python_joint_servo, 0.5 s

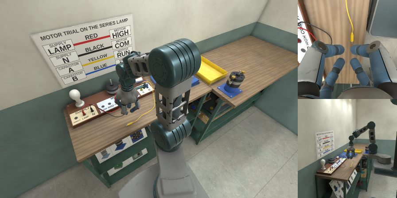R joints 20 -30 -1 131 -7 46 -125, 492 23 135, 4 9 -100, -76 64 3, 26, tips 0 -22 157, 22 0 157, 0 22 157, -22 0 157. Torso joints 579. Base. Camera 10 129 749, 60 -29 -74, -44 -90 0
arm.servo_j([0.355, -0.531, -0.015, 2.291, -0.122, 0.811, -2.173])
arm.gripper.move(0.026)
arm.move_thumb(0.000, -0.022, 0.157)
arm.move_index(0.022, 0.000, 0.157)
arm.move_middle(0.000, 0.022, 0.157)
arm.move_ring(-0.022, 0.000, 0.157)
torso.move(0.579)
base.move(0.000, 0.000, 0.000)

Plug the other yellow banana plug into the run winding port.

arm.servo_j([0.346, -0.530, 0.093, 2.362, -0.157, 0.665, -2.152])
